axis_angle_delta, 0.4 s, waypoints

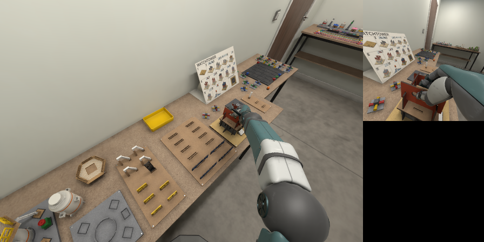R 224 791 147, -32 46 -83, 74 66 9, 0, tips 16 41 124, 24 54 125, 6 53 125. Base. Head 91 50. Camera -61 250 732, -1 64 -77, 100 1 0

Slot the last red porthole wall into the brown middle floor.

position: 0.0 0.0 -0.5; rotation: -0.78 -0.60 -0.17 0.1; gripper: 0.0; thumb: 0.4 4.0 -2.5; index: -0.5 -2.2 -1.1; middle: -0.3 -2.4 -1.7
base: 0.0 0.0 0.0
head: -0.1 0.0
